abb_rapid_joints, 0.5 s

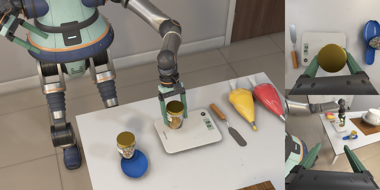R joints 44 63 -3 144 -72 74 6, 306 -122 312, 34 76 -55, 92 -40 2, 80. L joints 65 34 -49 71 -130 89 31, 621 286 96, 35 4 -94, 12 -99 1, 65. Torso joints 283. Camera 1558 -74 1182, -70 18 -69, 28 96 -4
T_ROB_R: MoveAbsJ [43.7,63.4,-3.1,143.8,-71.6,74.4,5.8], vmax, fine, tool0;
T_ROB_R: g_MoveTo 80.0;
T_ROB_L: MoveAbsJ [65.3,33.6,-48.7,71.5,-129.8,89.4,31.2], vmax, fine, tool0;
T_ROB_L: g_MoveTo 65.5;
Set_torso [282.6];

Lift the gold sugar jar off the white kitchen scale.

T_ROB_R: MoveAbsJ [43.6,63.5,-3.1,143.9,-71.7,74.4,5.8], vmax, fine, tool0;
T_ROB_L: MoveAbsJ [62.8,28.6,-50.5,80.6,-130.6,92.0,33.9], vmax, fine, tool0;
T_ROB_L: g_MoveTo 55.7;
